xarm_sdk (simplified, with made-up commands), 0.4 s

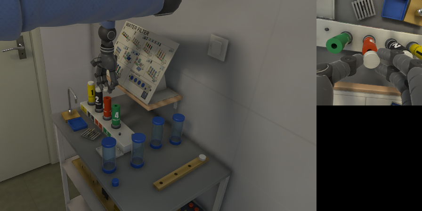R 860 -102 222, 1 2 -100, 41 91 2, 20, tips 0 -21 176, 15 23 177, -15 22 178. Base. Camera -124 -708 814, 81 28 -51, 37 -92 8
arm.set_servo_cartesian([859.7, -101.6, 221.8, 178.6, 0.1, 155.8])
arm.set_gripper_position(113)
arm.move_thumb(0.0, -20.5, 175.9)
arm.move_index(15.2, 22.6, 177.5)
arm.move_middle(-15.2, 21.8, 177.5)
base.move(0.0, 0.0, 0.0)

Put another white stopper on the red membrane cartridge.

arm.set_servo_cartesian([860.5, -102.4, 193.0, 178.6, 0.1, 155.8])
arm.set_gripper_position(26)
arm.move_thumb(0.0, 11.9, 158.9)
arm.move_index(15.2, -5.4, 165.4)
arm.move_middle(-15.2, -2.4, 167.4)
base.move(0.0, -0.1, 0.0)
